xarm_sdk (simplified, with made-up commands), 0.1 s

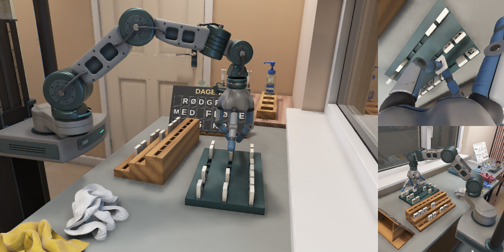R 667 50 116, 1 1 -100, 100 2 1, 6, tips 0 -11 156, 126 0 136, 0 14 159, -126 0 136. Base. Camera 718 -806 449, -21 92 -33, 97 23 1
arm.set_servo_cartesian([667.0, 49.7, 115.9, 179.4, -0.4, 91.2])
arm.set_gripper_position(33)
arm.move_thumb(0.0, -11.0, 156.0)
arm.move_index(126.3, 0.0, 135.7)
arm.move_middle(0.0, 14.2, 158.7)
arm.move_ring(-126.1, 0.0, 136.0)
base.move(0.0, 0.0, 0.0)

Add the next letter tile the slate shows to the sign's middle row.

arm.set_servo_cartesian([621.6, 47.9, 132.4, 179.8, -1.3, 90.7])
arm.set_gripper_position(0)
arm.move_thumb(0.0, -5.5, 153.1)
arm.move_index(126.4, 0.0, 135.6)
arm.move_middle(0.0, 6.7, 155.3)
arm.move_ring(-126.1, 0.0, 135.9)
